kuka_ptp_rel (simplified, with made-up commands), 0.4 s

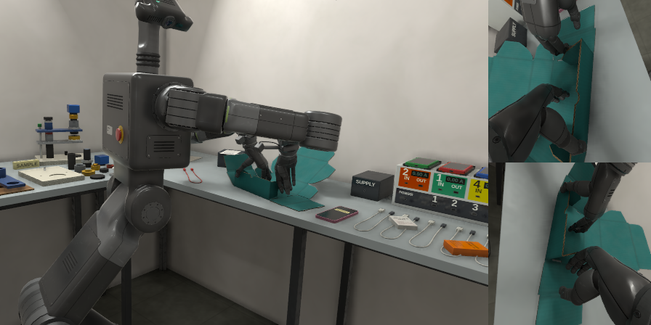R joints 84 35 -95 101 70 -55 2, 480 -77 43, 11 -23 -97, 42 89 -17, 37, tips 15 21 124, 21 74 125, 4 73 125, -12 73 122, -28 75 109. L joints 59 30 -62 101 53 -89 10, 463 110 35, -12 34 -93, -66 67 33, 96, tips 16 9 122, 21 -104 125, 4 -106 125, -13 -106 122, -28 -104 102. Torso joints 306. Base. Camera -407 -1064 395, 57 80 -19, 82 -57 5

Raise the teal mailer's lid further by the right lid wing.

R: PTP_REL {A1 0.28, A2 8.74, A3 -0.31, A4 4.59, A5 -2.52, A6 2.11, A7 5.16}
R: GRIP(36.6)
L: PTP_REL {A1 0.09, A2 -0.02, A3 0.04, A4 0.05, A5 0.05, A6 -0.11, A7 0.03}
